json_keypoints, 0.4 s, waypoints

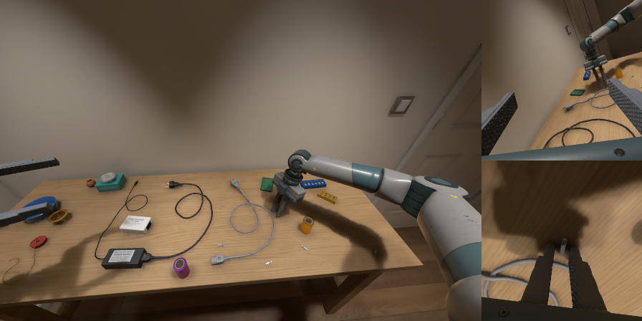R 591 -209 816, -10 24 -97, -90 -43 -1, 21. L 497 426 1144, 37 -93 -7, -91 -34 -25, 128. Base. Camera 141 -8 1451, 79 -8 -61, -10 -99 0
{"right": {"points": [603.1, -237.1, 931.7, 609.3, -199.8, 816.0, 572.6, -217.5, 815.5]}, "left": {"points": [452.7, 537.7, 1152.0, 430.0, 401.2, 1124.8, 564.0, 451.7, 1162.5]}, "base": [0.0, 0.0, 0.000]}

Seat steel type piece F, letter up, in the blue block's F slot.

{"right": {"points": [611.2, -258.8, 935.3, 603.4, -196.2, 831.2, 581.5, -229.1, 821.0]}, "left": {"points": [452.7, 537.6, 1152.3, 429.9, 401.1, 1125.0, 563.9, 451.5, 1162.7]}, "base": [-0.1, 0.1, 0.000]}
